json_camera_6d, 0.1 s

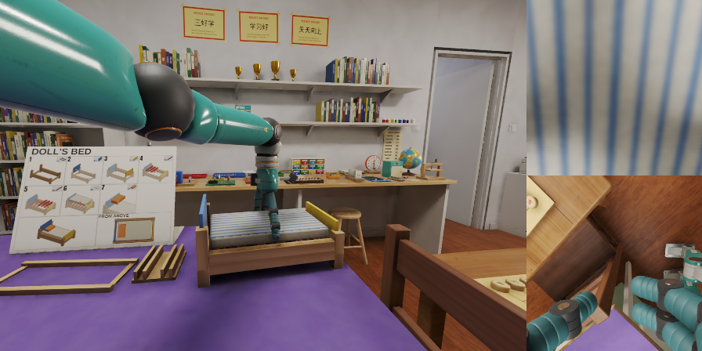R 392 14 -35, 5 97 22, -56 21 -80, 25, tips 0 -22 145, 12 21 146, -12 21 147. L 9 124 576, 0 99 15, 22 14 -97, 126, tips 0 89 137, 12 -87 138, -12 -88 138. Base. Head 34 9. Camera 1078, 0 -99 -15
{"right": {"position": [0.392, 0.014, -0.035], "rotation": [0.827, 0.086, -0.555, -0.560, 0.206, -0.803], "gripper": 0.025, "thumb": [0.000, -0.022, 0.145], "index": [0.012, 0.021, 0.146], "middle": [-0.012, 0.021, 0.147]}, "left": {"position": [0.009, 0.124, 0.576], "rotation": [0.976, -0.029, 0.214, 0.216, 0.145, -0.966], "gripper": 0.126, "thumb": [0.000, 0.089, 0.137], "index": [0.012, -0.087, 0.138], "middle": [-0.012, -0.088, 0.138]}, "base": [0.000, 0.000, 0.000], "head": [0.598, 0.149]}

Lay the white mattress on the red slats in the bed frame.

{"right": {"position": [0.392, 0.014, -0.035], "rotation": [0.827, 0.086, -0.555, -0.560, 0.206, -0.803], "gripper": 0.025, "thumb": [0.000, -0.022, 0.145], "index": [0.012, 0.020, 0.146], "middle": [-0.012, 0.021, 0.147]}, "left": {"position": [0.009, 0.128, 0.576], "rotation": [0.978, -0.036, 0.205, 0.208, 0.143, -0.968], "gripper": 0.126, "thumb": [0.000, 0.066, 0.147], "index": [0.012, -0.068, 0.146], "middle": [-0.012, -0.071, 0.145]}, "base": [0.000, 0.000, 0.000], "head": [0.597, 0.149]}
